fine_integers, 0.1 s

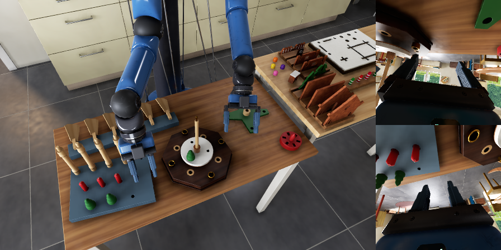R 423 -607 845, 43 -25 -87, 52 86 1, 45. L 529 -252 805, 48 -60 -64, 77 63 -1, 94. Base. Camera 742 -764 1512, -41 45 -79, 74 67 -1
42338,-60672,84458,7097,25326,-1742,4481,52871,-25233,80518,9882,20919,-4701,9400,0,0,0

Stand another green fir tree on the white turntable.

41066,-63490,83820,10701,24251,-2866,4481,52868,-25233,80517,9881,20919,-4701,9400,-11,-14,-2
